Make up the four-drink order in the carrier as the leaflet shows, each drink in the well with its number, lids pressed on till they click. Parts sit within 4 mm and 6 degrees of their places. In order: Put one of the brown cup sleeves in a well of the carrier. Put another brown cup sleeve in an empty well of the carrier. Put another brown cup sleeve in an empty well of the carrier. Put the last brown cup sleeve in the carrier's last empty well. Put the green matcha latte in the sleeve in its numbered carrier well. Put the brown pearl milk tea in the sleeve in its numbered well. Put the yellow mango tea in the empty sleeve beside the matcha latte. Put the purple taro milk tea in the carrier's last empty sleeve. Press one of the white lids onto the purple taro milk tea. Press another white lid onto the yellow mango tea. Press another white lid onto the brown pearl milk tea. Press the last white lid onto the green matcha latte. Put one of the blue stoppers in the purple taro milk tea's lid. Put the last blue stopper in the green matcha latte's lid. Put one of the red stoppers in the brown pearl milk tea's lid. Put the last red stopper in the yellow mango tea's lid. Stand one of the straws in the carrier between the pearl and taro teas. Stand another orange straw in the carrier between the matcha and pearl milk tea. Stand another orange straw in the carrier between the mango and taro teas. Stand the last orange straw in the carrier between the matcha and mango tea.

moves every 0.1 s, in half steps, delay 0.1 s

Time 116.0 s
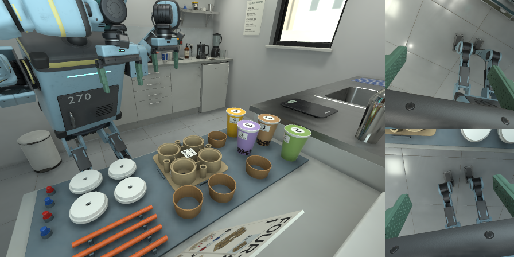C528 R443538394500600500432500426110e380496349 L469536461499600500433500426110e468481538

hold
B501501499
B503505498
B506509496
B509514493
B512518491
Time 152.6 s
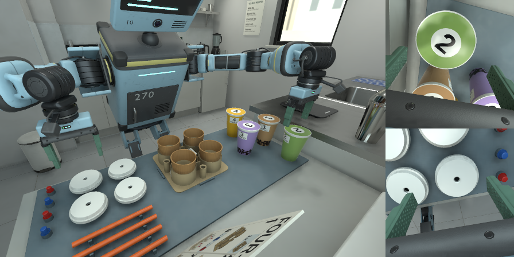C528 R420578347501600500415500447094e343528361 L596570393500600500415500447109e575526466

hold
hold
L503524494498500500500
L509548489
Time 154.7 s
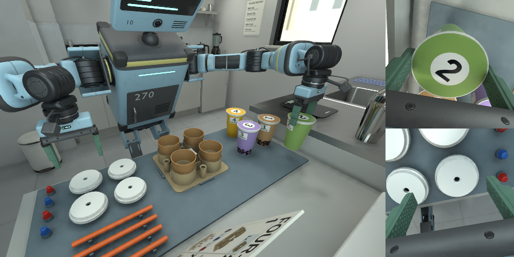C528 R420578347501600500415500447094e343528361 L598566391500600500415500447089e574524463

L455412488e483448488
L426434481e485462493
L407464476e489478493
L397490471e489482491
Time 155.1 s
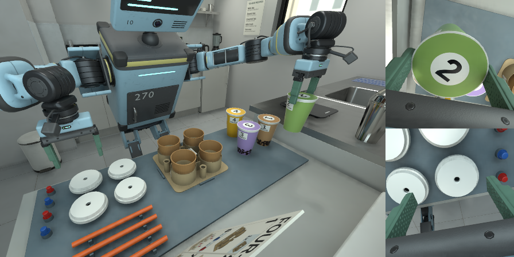C528 R420578347500600500415500447094e343528361 L589547389500600500415500447089e570514461

L395504469e489490487
L395508471500500500500e486494481
L395510471
L395510473500500500500
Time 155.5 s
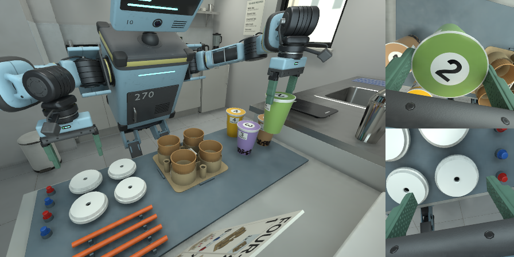C528 R420578347501600500415500447094e343528361 L567547383500600499415500447089e568511458

L395508471
L395510471
L395508471
L395508473
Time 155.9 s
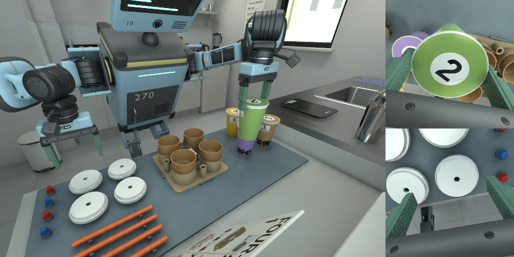C528 R420578347501600500415500447094e344528361 L544550377500600499415500447089e563512450

L395508473
L395508471
L395508471e445492453
L395510473
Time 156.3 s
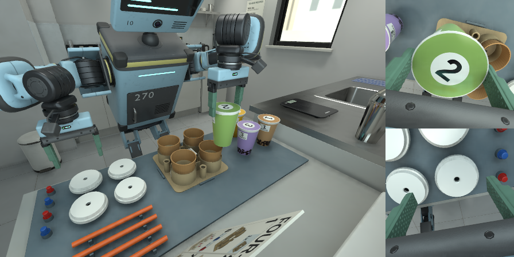C528 R420578347500600500415500447094e344528361 L522552371500600500415500447089e553512439

L395510473
L401512475
L420512479
L444516485
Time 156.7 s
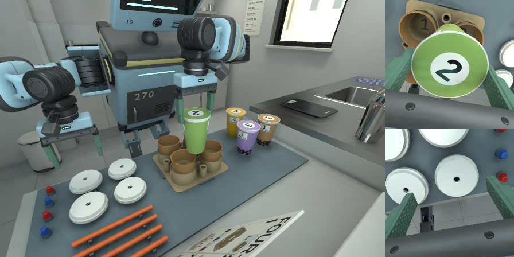C528 R420578347500600500415500447094e344528361 L500555365500600500415500447089e540511429

L473510492
L494502499
hold
hold
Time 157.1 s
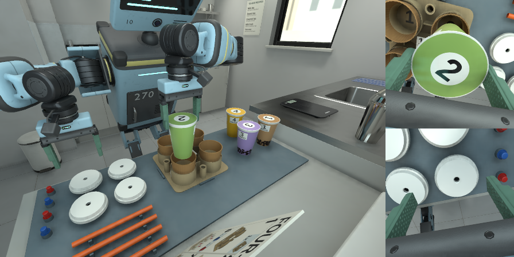C528 R420578347501600500415500447094e343528361 L492558363500600500415500447089e535513426

L500518498
L501542494
L501558494498500502500
L502562498
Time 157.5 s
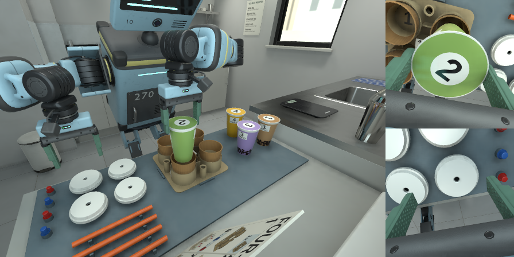C528 R420578347501600500415500447094e343528361 L492562362500600499415500447089e535515426

L502560500
L500552500
L500538500
L500528500
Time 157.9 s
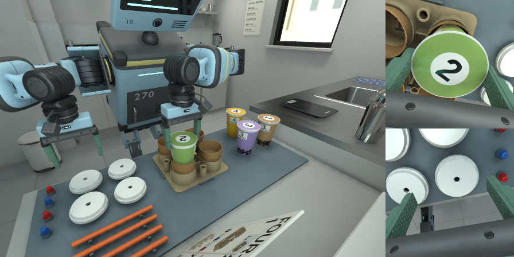C528 R420578347501600500415500447094e343528361 L493576362499600499415498447089e537522425

L500522500
L500522500500500500510
L500514500500500500509
hold
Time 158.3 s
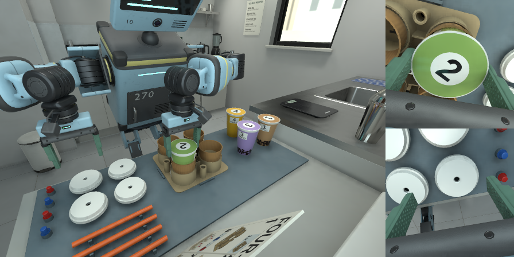C528 R420578347501600500415500447094e343528361 L492582362499600499415498447089e537526425

hold
hold
hold
L502474502
L511448507500500498511
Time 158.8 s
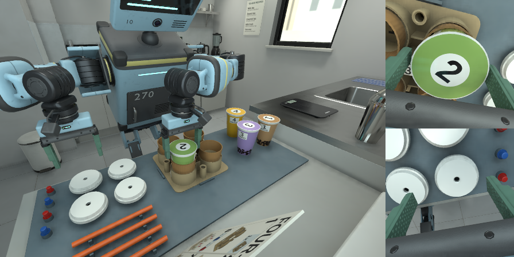C528 R420578347501600500415500447094e343528361 L492582362499600499415498447098e537526425

L536446525
L564462542e562476543
L585480552e578482557
L589490556
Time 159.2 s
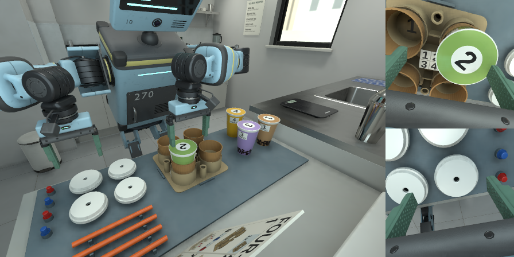C528 R419578347501600500415500447094e343528361 L500573367500600498415499447109e545520430

L589496556
L587496554
L587496556
L589496556
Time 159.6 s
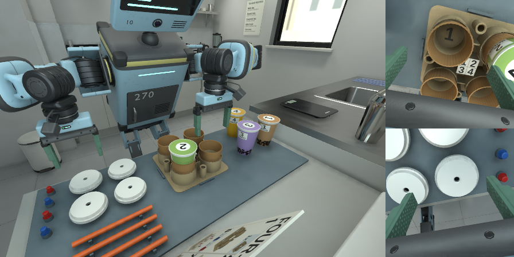C528 R420578347501600500415500447094e343528361 L519571379499600498415499447109e560520444

L589496556
L589496556e545498574
L587496556e539498577
L587496556e533502575
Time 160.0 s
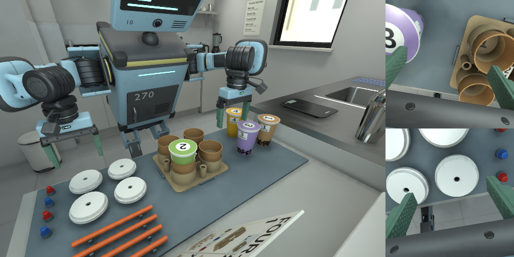C528 R420578347501600500415500447094e343528361 L538570391499600499415499447109e572520461

L587496556502500498500e529504574
L590496558e525506572
L588496558e521508572
L587498556e514506567
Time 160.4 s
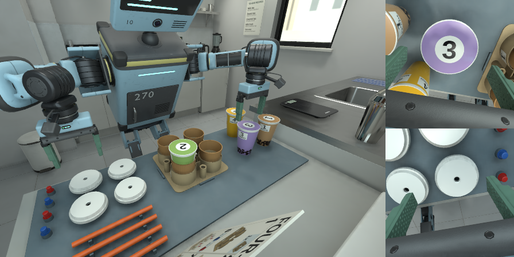C528 R420578347501600500415500447094e343528361 L557569403500600499415499447109e578521477

L587496556502498500500e512506565
L583498553e507506560
L564508540
L541516528
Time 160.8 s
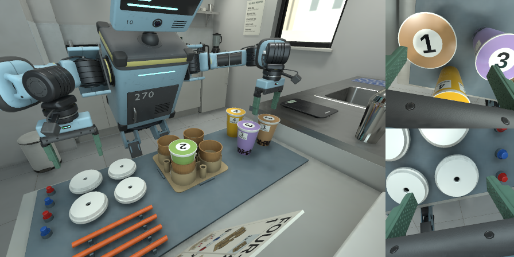C528 R420578347501600500415500447094e343528361 L575569415500600499416499446109e581523491

L521512514
hold
hold
hold
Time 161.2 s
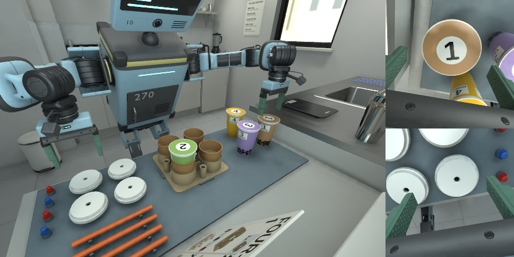C528 R420578347501600500415500447094e343528361 L581571419500600500416500446109e582524496

hold
L501524494
L501548492500502500500
L501558494
L502550498
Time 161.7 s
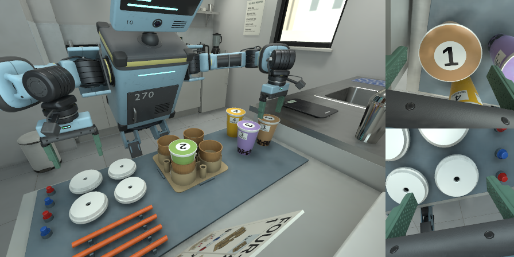C528 R420578347501600500415500447094e343528361 L581574418500600500416500446109e582526495

L500530500
hold
L500500500
L500500500500500500471
